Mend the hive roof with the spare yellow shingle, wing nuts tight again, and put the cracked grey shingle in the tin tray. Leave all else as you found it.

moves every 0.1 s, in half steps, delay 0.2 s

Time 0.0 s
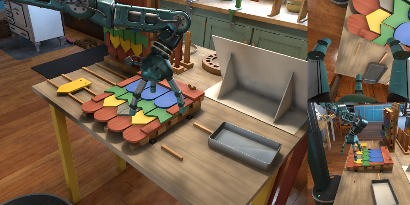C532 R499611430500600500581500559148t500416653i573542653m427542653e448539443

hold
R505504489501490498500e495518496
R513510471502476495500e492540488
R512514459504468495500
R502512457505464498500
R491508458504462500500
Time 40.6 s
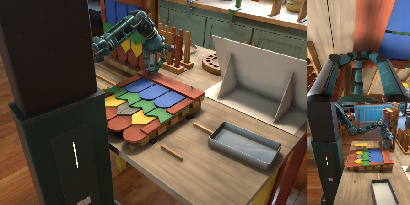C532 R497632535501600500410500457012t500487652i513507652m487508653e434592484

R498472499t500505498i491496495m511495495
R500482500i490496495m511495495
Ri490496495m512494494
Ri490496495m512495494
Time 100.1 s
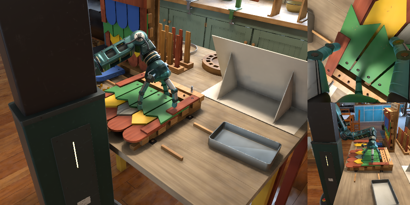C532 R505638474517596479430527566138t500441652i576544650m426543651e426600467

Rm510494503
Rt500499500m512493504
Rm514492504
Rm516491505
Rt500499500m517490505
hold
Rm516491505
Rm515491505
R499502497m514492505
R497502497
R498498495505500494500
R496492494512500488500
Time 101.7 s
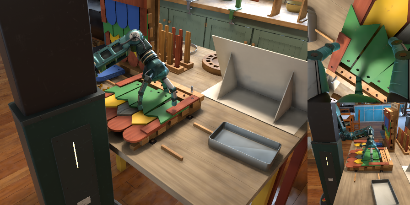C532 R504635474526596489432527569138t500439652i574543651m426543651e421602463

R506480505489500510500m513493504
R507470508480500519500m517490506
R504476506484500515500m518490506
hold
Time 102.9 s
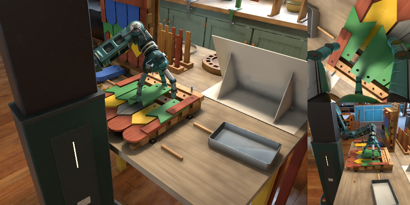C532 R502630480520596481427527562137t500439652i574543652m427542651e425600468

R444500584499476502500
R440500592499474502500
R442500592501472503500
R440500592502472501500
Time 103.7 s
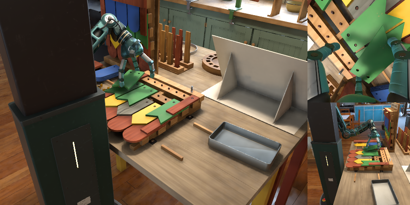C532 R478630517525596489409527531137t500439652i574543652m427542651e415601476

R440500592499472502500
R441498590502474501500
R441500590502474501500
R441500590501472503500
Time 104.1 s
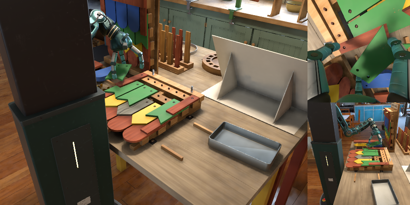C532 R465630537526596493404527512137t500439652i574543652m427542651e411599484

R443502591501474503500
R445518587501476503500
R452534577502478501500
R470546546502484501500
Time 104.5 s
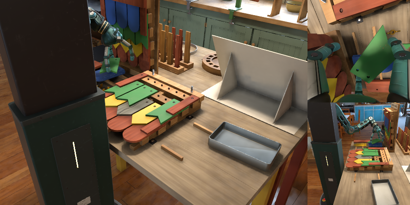C532 R453631556526597498404526494137t500439652i574543652m427542651e408595493

R488546517
R497536501
R501522498
R501510498500500500500
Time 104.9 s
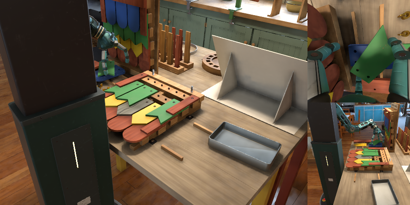C532 R449640563526597500404526487137t500439652i574543652m427542651e407594495

R501504498
hold
R500500500
Ri506504497m494503497
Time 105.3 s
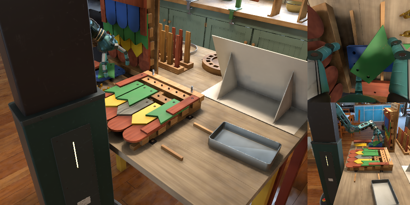C532 R449642562526597500404525487137t500439652i574543652m427542651e407594495

Ri512507493m490506494
Ri515509490m486508491
Ri510506493m490506494
Ri500500501m499500500
Ri494497504m505497504
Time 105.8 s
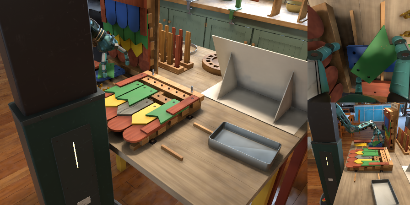C532 R449642562526597500404525487148t500439652i586549645m417548646e407594495

Rt500501500i493496505
Rm504498503
Rt500502500
Rt500502499
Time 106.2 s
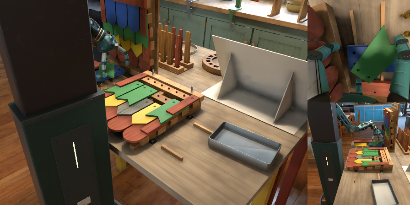C532 R449642562526597500404525487148t500439652i582547647m419547648e407594495

hold
hold
R506460492500502500500t500499500
R512426479500508500500
R527434451500518500500
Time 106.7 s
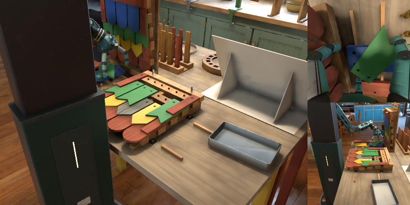C532 R449641562526597500404525487146t500442651i581547648m420546649e407594495

R541466424500526500500
R549488412498530499500
R551496409498532499500
R551500409498532499500
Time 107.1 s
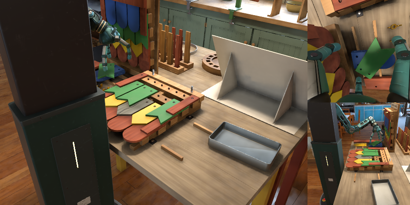C532 R456630550525597497403525501146t500441651i581547648m420546649e409596489

R552500410498532499500
R552500411498532499500
R550500411499532497500
R550500411499532497500
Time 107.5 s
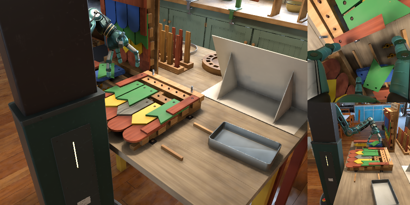C532 R467629531524597491406526524146t500441651i581547648m420546649e413599482

R551500409498532499500
R552500410498530499500
R552500410498530499500
R550500411498532499500
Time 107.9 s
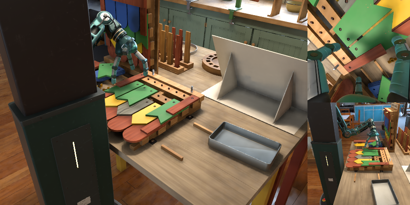C532 R477629512522596486414526545146t500441651i581547648m420546649e416601475

R548502414499532497500
R538510432499524497500
R526514453498516499500
R513510477
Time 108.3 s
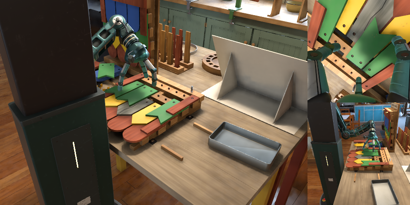C532 R488630493519596481427527563146t500441651i581547648m420546649e420601471

hold
hold
hold
hold
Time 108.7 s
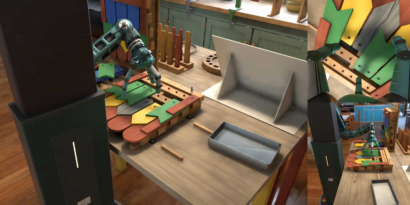C532 R490632488518596479430527566146t500441651i581547648m420546649e420601470

hold
hold
R500514500
R502526501502500501500
R502530501
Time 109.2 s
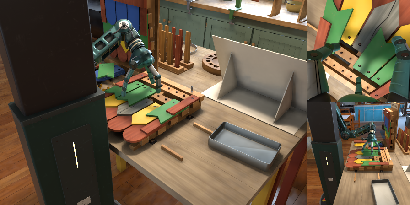C532 R490633489518596479430527566146t500441651i581547648m420546649e420601470

R502528501
R499518502
hold
hold
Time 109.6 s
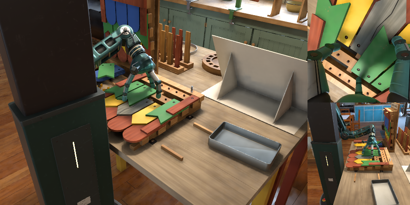C532 R491638489517596480430527566146t500441651i581547648m420546649e420602470

hold
Ri491495505m508495504
hold
Ri492495504
Ri490494504m505497502
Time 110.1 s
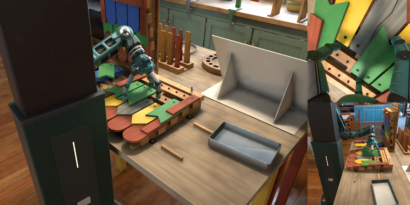C532 R490638489517596480430527566140t500441651i578545650m425543651e420602469

Ri490494503m508496502
Rt500499501m509495503
Rm510494503
Ri491495504m512493504
Rt500499500m514492504
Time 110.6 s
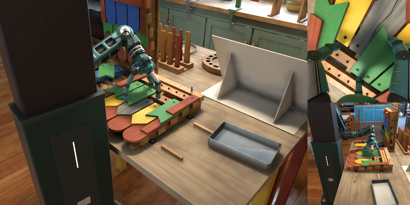C532 R490638489517596480430526566138t500440652i576544651m427542652e420601470

Rm515491505
Rm516491505
hold
Rm515492505
R498502495m514492505
R496500494m513492505
R496496494505502494500
R494492493512500488500
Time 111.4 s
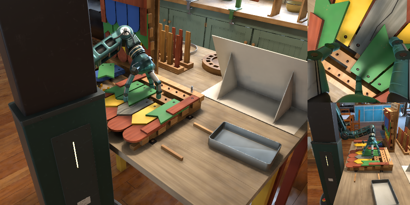C532 R490638489517596480430526566138t500439652i576544651m428542652e420602469

R494488493516500483500m515491505
R494488493517500482500m516491505
R499488497512500488500m514492504
R502486501502500496500m511494503
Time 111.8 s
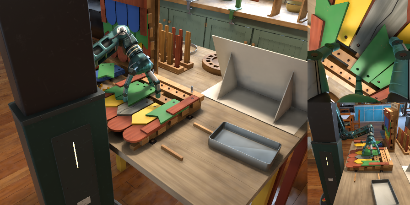C532 R490636488525596488432526568138t500439652i577544650m429541653e415603465

R506478505487500509500m509495502
R507470508481500518500m507496501
R506476507484500515500m505497500
hold
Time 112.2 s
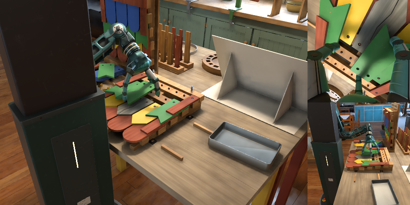C532 R490632488523596485431527568138t500439652i578545650m430541653e419602469

hold
hold
hold
R492500514502496501500
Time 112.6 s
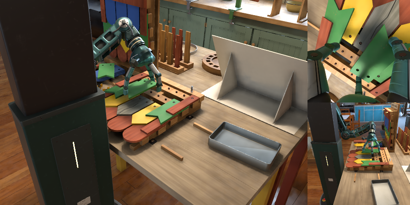C532 R490630489519596480430527566138t500439652i576544651m427542651e421601471

R484500530502490501500
R474500547500482500500
R465498561500478500500
R458498573502474501500
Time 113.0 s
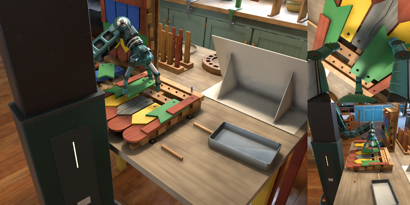C532 R488630493519596482427526563138t500439652i576544651m427542651e419601471

R454500582501472503500
R452500586501470503500
R454500587501470503500
R452500586501470503500
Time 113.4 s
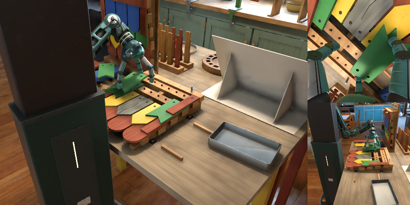C532 R479630509522597486416526547138t500439652i576544651m427542651e415601476

R452500586501470503500
R453498584502470501500
R453498584502470501500
R452500586501470503500
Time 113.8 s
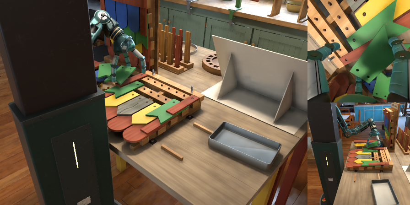C532 R469630528523597491407525528138t500439652i576544651m427542651e413599482

R452500586501470503500
R454498587501468503500
R453500584501470503500
R454512582502472501500
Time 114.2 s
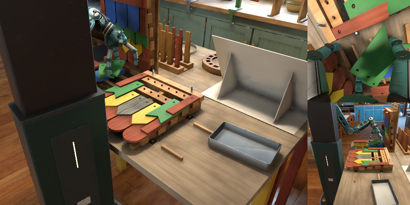C532 R459630546524597496403524506138t500439652i576544651m427542651e410596490

R460526574502474501500
R473538549502482501500
R487544523501490503500
R497534507
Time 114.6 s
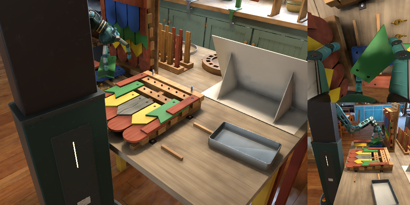C532 R450633563523597501404523487138t500439652i576544651m427542651e407593496

R500520500
R501510498
hold
R500500500
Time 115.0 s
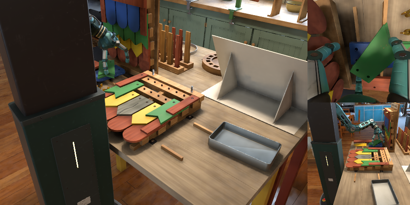C532 R449640565522597502404522484138t500439652i576544651m427542651e407593496

hold
R500500500503500499500i505503497m494504497
Ri509505495m488507494
Ri512507493m484509491
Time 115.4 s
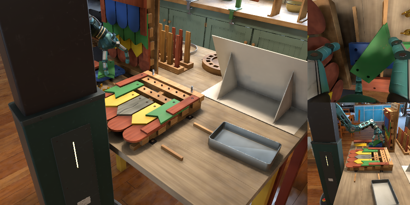C532 R449640565522597502404522484138t500439652i576544651m427542651e407593496

R500500500500500500500m491505495
R500500500i500500499m501499501
Ri495497503m506496505
Rt500501500
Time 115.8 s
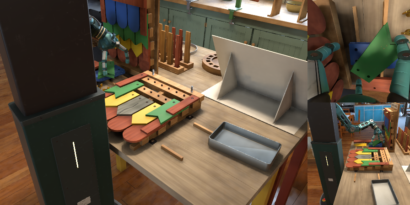C532 R449640565523597502404523485148t500439652i587550645m414550644e407593496

Rt500502500m504498503
hold
Rt500502500i499499501
hold
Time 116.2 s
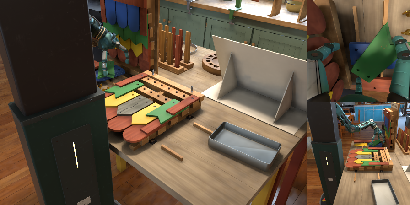C532 R449640565523597502404523485147t500440652i581547648m420546649e407593496

hold
R507464485500502500500t500499500
R515432467500504500500
R527442440501508498500
R540472417501512498500
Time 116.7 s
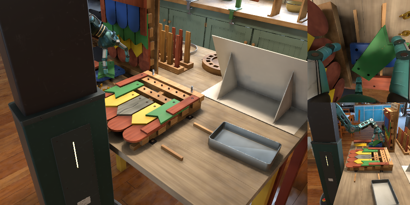C532 R450633562523597502404523486146t500441652i580546649m420546649e408594494

R545492406502514501500
R546498404502516501500
R546502404501514498500
R545502406501514498500
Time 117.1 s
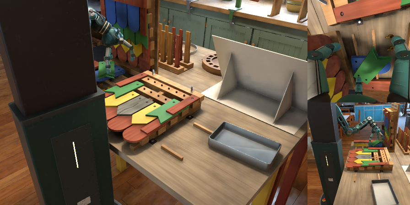C532 R459629543523597502403523496146t500440652i580546649m420546649e409600482

R546500404501514498500
R546500404501514498500
R545502406503514499500
R545502406503514499500
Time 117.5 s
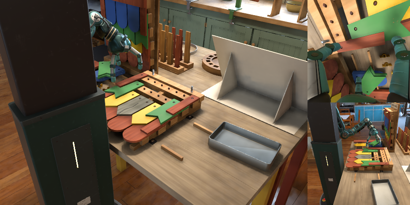C532 R469629523524597501403524506146t500440652i580546649m420546649e409603470

R545500406501514498500
R545500406501514498500
R545500406501514498500
R546502404502516496500
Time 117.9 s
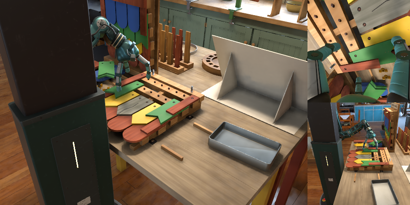C532 R479629503524597501404524516146t500440652i580546649m420546649e407605461

R545508406502516496500
R543514412501514498500
R529526436500508500500
R516534465501504498500
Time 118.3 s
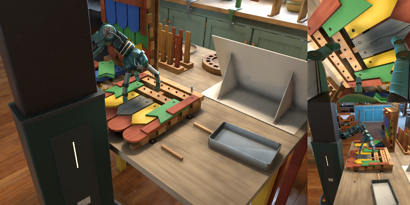C532 R488631483525597500407525527146t500440652i580546649m420546649e406606456

R506526487
hold
hold
hold
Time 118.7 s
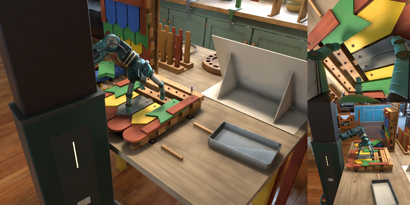C532 R491636478526597500407525528146t500440652i580546649m420546649e404606454

Rt500503500i513507491m509495503
Ri516509488
Ri515509488m509495503
Ri510506491m508496502
Rm507496501
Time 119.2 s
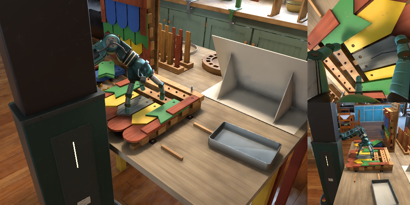C532 R491636478526596500407525528148t500443652i592553641m428542651e404606454

Ri503502497m506496501
Rm504498500
hold
hold
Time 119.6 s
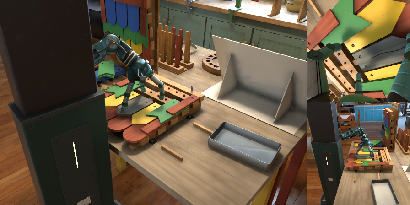C532 R491636478526596500407525528146t500443652i599557634m436537653e404606454

R500512500495502498500t500501499
R499522502489502495500
R497528501487500494500t500501499
R497526501489500495500t500501499
R499516502493500497500
